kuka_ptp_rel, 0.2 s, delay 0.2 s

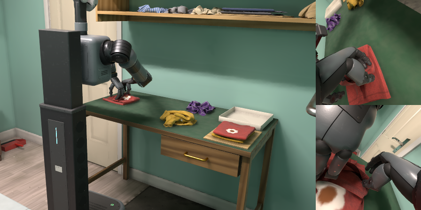R joints 49 12 -42 61 77 -49 -48, 645 97 46, 8 28 -96, 24 93 29, 31, tips 17 22 123, 26 70 125, 6 70 125, -15 70 121. L joints 35 40 -46 103 65 -80 -35, 515 102 44, 0 30 -95, -3 95 30, 30, tips 17 -24 124, 26 -70 124, 6 -70 124, -15 -70 121. Torso joints 680. Base. Camera -1280 -1093 637, 86 41 -29, 44 -90 3

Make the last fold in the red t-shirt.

R: PTP_REL {A1 0.63, A2 -1.42, A3 -0.42, A4 -1.27, A5 -1.05, A6 1.34, A7 1.22}
R: GRIP(37.8)
L: PTP_REL {A1 -0.71, A2 1.37, A3 0.80, A4 0.35, A5 0.76, A6 0.07, A7 -1.15}
L: GRIP(34.6)
